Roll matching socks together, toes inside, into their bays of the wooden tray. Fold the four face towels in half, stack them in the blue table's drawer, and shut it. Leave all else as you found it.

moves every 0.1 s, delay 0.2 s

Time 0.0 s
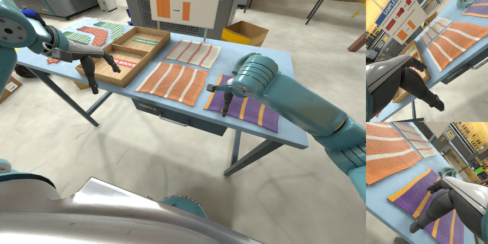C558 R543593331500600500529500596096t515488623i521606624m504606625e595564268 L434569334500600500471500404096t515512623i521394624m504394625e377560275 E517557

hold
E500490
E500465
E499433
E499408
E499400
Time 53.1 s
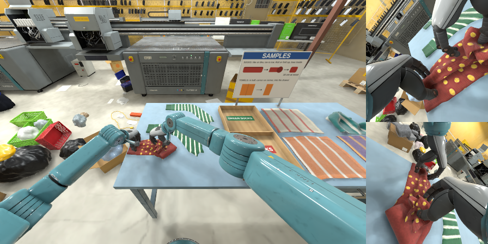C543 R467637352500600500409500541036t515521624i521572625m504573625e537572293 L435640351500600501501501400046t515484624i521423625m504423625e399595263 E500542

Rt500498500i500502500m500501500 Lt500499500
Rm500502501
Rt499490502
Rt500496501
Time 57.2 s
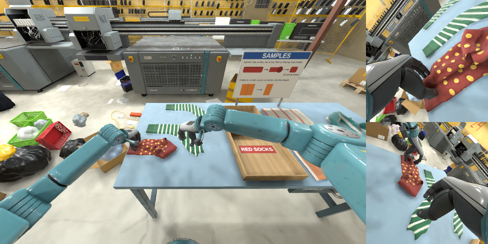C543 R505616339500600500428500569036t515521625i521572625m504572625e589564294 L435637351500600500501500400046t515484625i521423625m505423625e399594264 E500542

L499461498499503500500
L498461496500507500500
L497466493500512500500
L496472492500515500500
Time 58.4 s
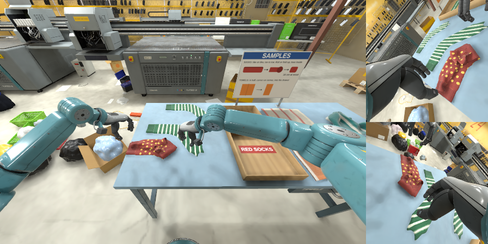C543 R505616339500600500428500569036t515521625i521572625m504572625e589564294 L432607343499600500451500413046t515484625i521423625m505423625e386580263 E500542

L496497493500515500500
L496498493500513499500
L497499494500511499500
L498500496500508500500
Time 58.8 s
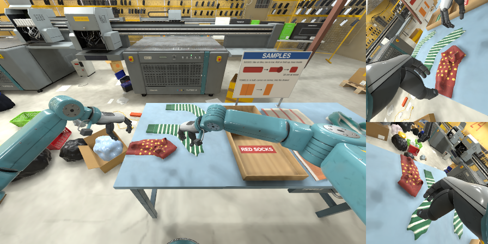C543 R505616339500600500428500569036t515521625i521572625m504572625e589564294 L430606340499600500435500424046t515484625i521423625m505423625e384578262 E500542

hold
hold
hold
L500500500500501500500 B502506500
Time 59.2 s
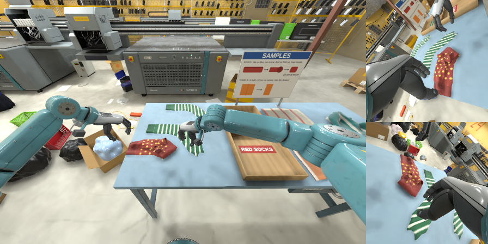C543 R505616339500600500428500569036t515521625i521572625m504572625e589564294 L430606339500600500428500431046t515484625i521423625m505423625e383577261 E500542

B506519500
B511533500
R496501501500500499500 B513543500
B513545500
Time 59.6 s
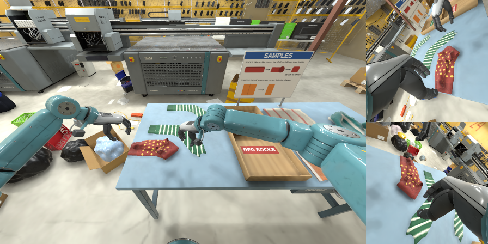C543 R504616339499600500428500569036t515521625i521572625m504572625e590564294 L429605339499600500427500431046t515484625i521423625m505423625e384577261 E500542

B511539500
B508525500
B503509500
hold
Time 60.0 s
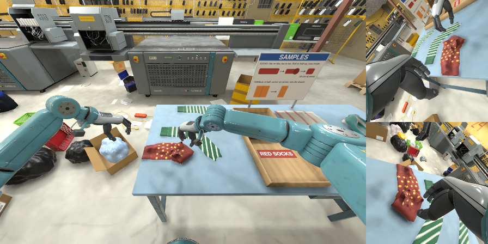C543 R505616339500600500428500569036t515521625i521572625m504572625e592564293 L430606339500600500427500431046t515484625i521423625m505423625e386577261 E500542

hold
hold
hold
hold
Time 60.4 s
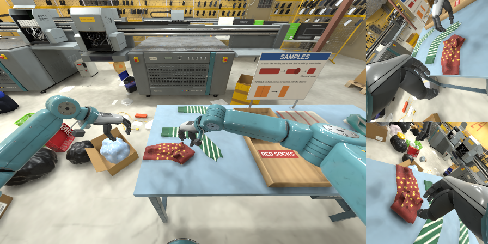C543 R504616339500600500428500569036t515521625i521572625m504572625e589564294 L429606339500600500427500431046t515484625i521423625m505423625e383577262 E500542

hold
R501505497
R501511494
R502517490
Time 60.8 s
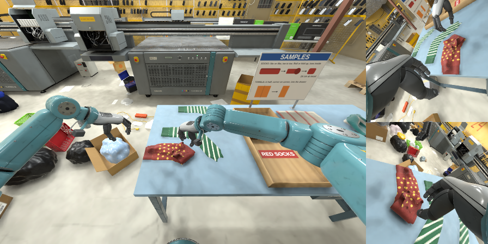C543 R505616339500600500428500569036t515521625i521572625m504572625e589564294 L430606339500600500427500431046t515484625i521423625m505423625e383577262 E500542

R502520487
R502522487500501500500
R502520489
R502515492
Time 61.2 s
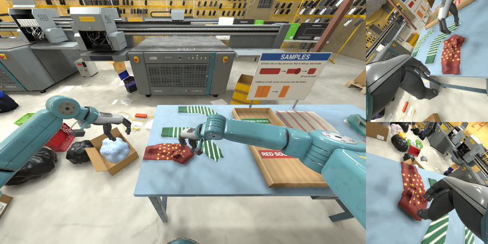C543 R505623334500600500428500570036t515521625i521572625m504572625e591568292 L430606339500600500427500431046t515484625i521423625m505423625e383577262 E500542

R501510494
hold
R500501499
hold
